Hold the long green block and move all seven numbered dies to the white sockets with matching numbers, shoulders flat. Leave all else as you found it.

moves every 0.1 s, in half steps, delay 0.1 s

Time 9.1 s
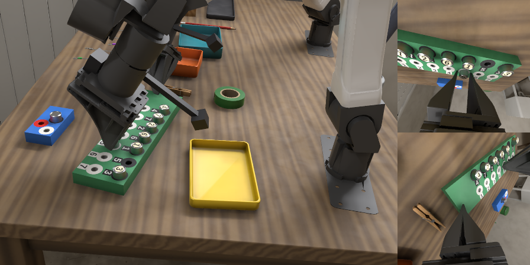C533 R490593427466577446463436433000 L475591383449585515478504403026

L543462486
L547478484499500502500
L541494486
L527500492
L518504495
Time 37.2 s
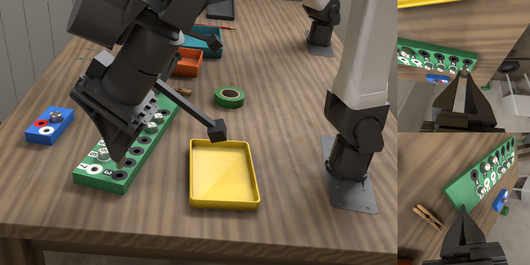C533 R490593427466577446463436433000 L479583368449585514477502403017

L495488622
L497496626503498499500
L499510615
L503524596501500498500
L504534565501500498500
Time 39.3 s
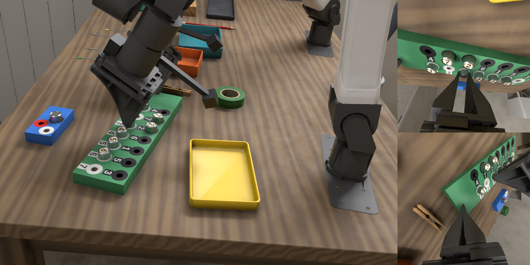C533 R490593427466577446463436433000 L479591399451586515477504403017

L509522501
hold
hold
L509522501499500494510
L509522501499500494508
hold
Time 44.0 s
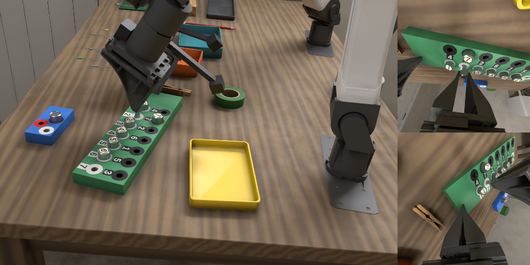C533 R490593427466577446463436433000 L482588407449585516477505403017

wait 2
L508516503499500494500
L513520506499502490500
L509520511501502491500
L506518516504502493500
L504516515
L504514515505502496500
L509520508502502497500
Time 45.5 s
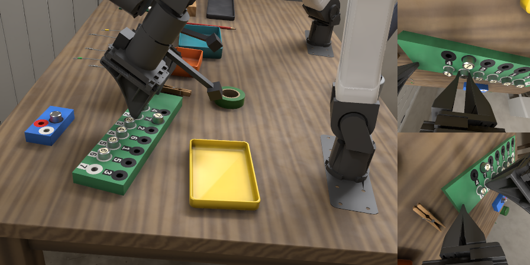C533 R490593427466577446463436433000 L481591407450585515478504403017

L510516499499500494510
L510516499499500494508
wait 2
L510500499499500497500
L508470498502500501500
L522456493
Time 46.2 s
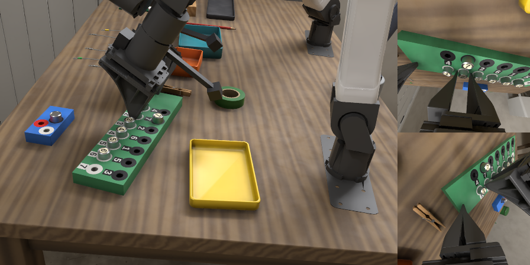C533 R490593427466577446463436433000 L481591407450585515478504403025

L540460491
L547476488
L542494487502500504500
L530504491
L518506495
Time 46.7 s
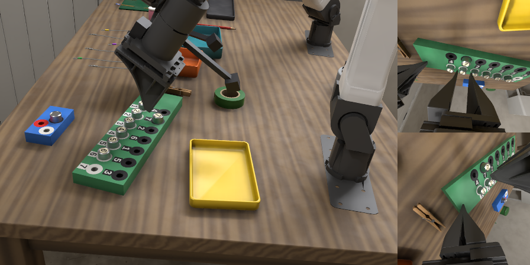C533 R490593427466577446463436433000 L488586405449585516478505403025

L508504498
hold
hold
hold
L502512501500500500500
L503524499
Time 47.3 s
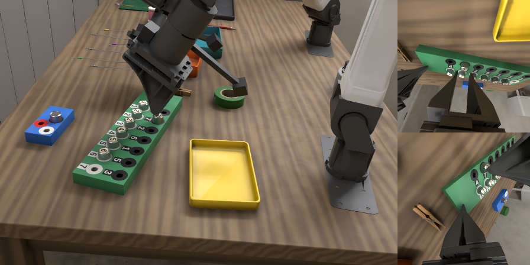C533 R490593427466577446463436433000 L491587404449585516478505403025

L501528498501500498500
L502524501
L502518501
hold
L501510498
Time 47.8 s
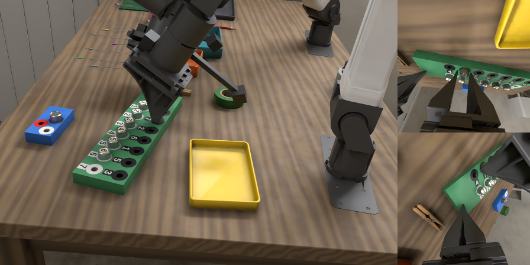C533 R490593427466577446463436433000 L491591404450585516478505403025

hold
L500506500499500497474
hold
hold
hold
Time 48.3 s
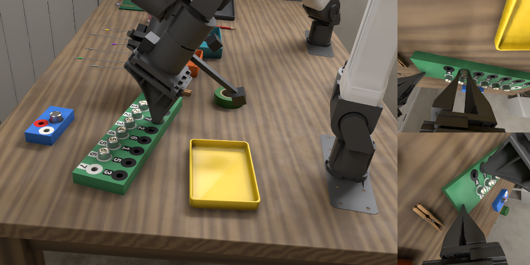C533 R490593427466577446463436433000 L491591404450585516478505403017

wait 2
L499484502500500500500
L497464501501500503500
L492444487
L485436473
L469450443
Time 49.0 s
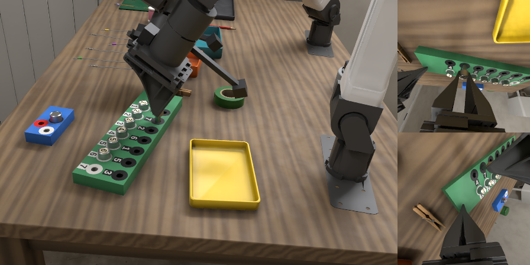C533 R490593427466577446463436433000 L491586403450585516478505403017

L454472418499500502500
L446488401
L440496392
L440496389
L438498391499500502500
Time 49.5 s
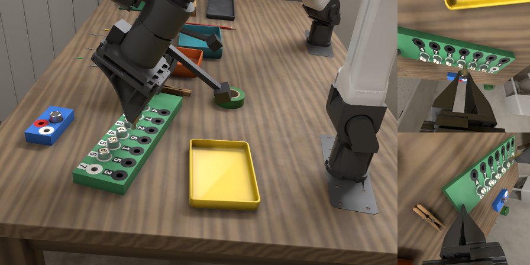C533 R490593427466577446463436433000 L481582385449585515477504403017

L445508403
L456518419499500502500
L474530446
L487536469
L493528486500500500500
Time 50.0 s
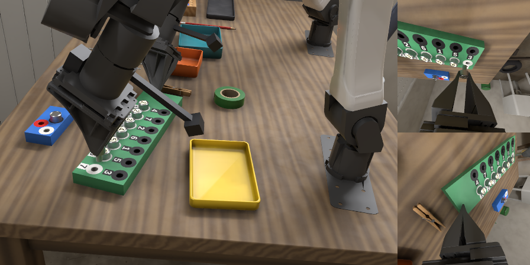C533 R490593427466577446463436433000 L472585368449585515478504403017

L494520494
hold
L498510499
hold
hold
L501512503501500496500
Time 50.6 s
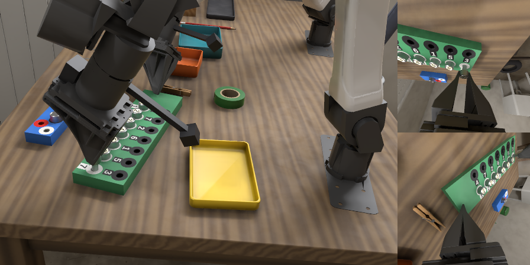C533 R490593427466577446463436433000 L471587367448584514478503403017

L499514509501502496500
L496514507
L493512507500502500500
L492508504
L492508504
L499518504500500500500
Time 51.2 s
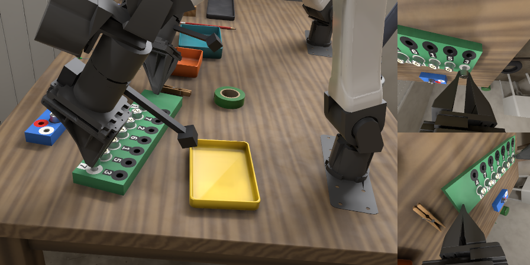C533 R490593427466577446463436433000 L470589368449585515477503403017

L506526502499500497500
L508526503
L507520504501500496500
hold
L508518503
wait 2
L507518504501500496510
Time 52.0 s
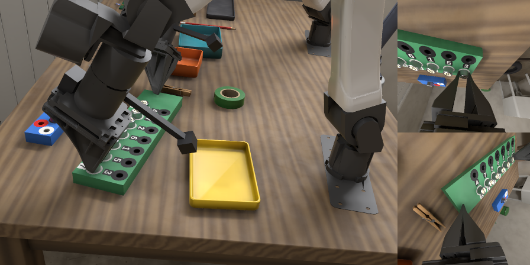C533 R490593427466577446463436433000 L470591367449585514477503403017

L508518503501500496508
hold
hold
R571656584549502463500 L503504502499500497500
R558630571545502470500 L499482502500500500500
R544600556535502477500 L497460498499500502500
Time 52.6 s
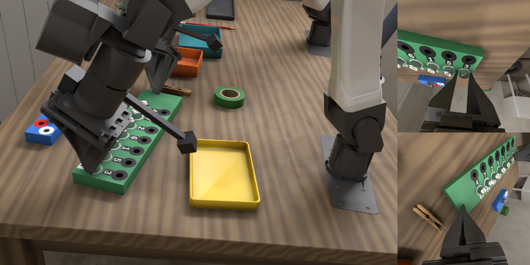C533 R490592426466577446463436433000 L470591367449585514477503403025

R530568542524502485500 L500444493
R518536531517502490500 L503432492499500504540
R511508527512502493500 L512430493499500504540
R514482526511502495500 L520436492499500504536
R520458538 L524448492
